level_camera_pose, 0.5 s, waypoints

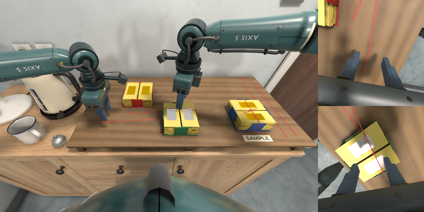R 78 313 342, -1 100 1, 35 0 94, 50. L -196 362 330, -1 100 0, 0 0 -100, 44. Base. Head 0 45. Camera 1286, 0 71 71, 100 0 0
R520578336499600501535500594050 L451591333499600500500500400044 B500500500 E500500

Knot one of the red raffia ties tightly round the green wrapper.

R526578335499600501500499600050 L451590333499600499500499400044 E501500
